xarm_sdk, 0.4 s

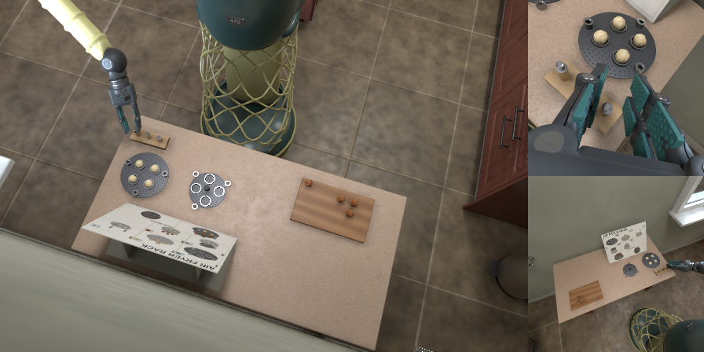R 504 -327 103, 66 27 -70, 38 -93 0, 30. Camera 1051 211 1442, -32 -3 -95, -18 98 3
arm.set_servo_cartesian([504.4, -326.9, 103.1, -179.8, -45.9, 22.2])
arm.set_gripper_position(230)

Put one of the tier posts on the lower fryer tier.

arm.set_servo_cartesian([503.4, -327.7, 82.4, -179.8, -45.8, 22.1])
